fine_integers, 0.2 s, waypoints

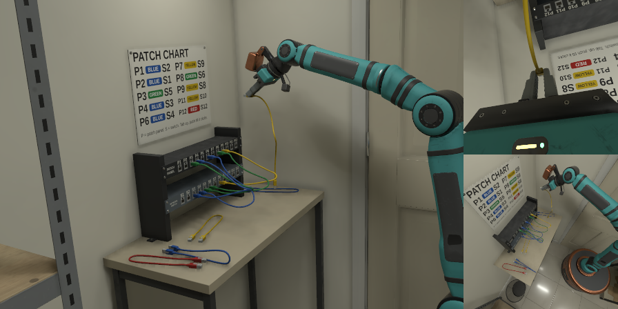R 853 -70 413, 77 8 -63, -11 99 0, 13. Camera -175 1374 599, 60 -76 -23, -79 -61 -6
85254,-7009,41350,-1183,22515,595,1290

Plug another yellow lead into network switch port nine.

85252,-7013,41357,-1187,22521,592,0
